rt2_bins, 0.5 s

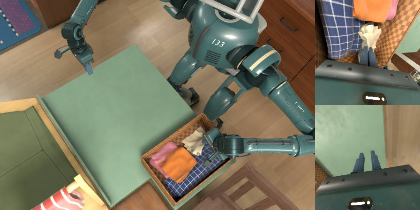R 518 -256 80, 0 25 -97, -1 -97 -25, 20. L 323 290 75, -1 -41 -91, 1 -91 41, 2. Base. Camera 734 437 1212, -28 -31 -91, -79 61 4

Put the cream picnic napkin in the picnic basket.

0 128 128 128 128 128 128 209 128 135 121 134 126 128 254 128 128 128
